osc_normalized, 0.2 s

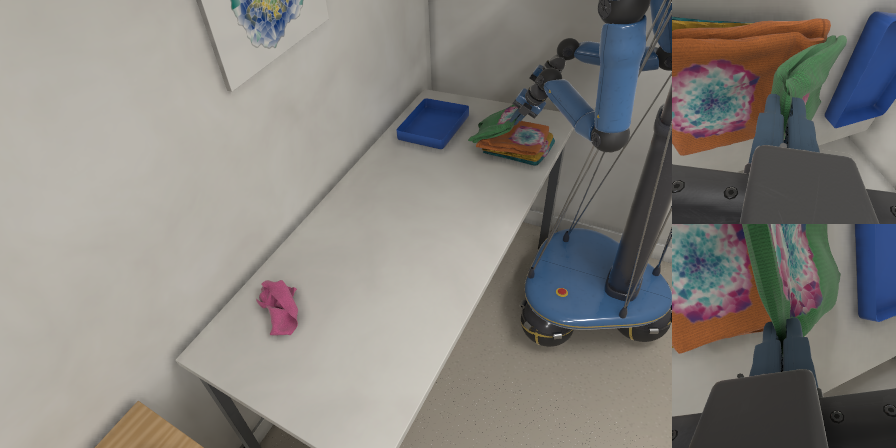R 379 -137 981, 48 23 -85, 87 0 49, 6. L 379 12 981, 49 -13 -86, 87 0 49, 7. Base. Camera -90 1655 2086, 49 -55 -68, -83 -53 -16

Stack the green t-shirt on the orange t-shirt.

[-0.093, -0.002, -0.089, 0.008, -0.023, -0.001, 0.91, -0.092, -0.004, -0.089, 0.000, -0.017, -0.001, 1.00, 0.000, 0.000, 0.000]
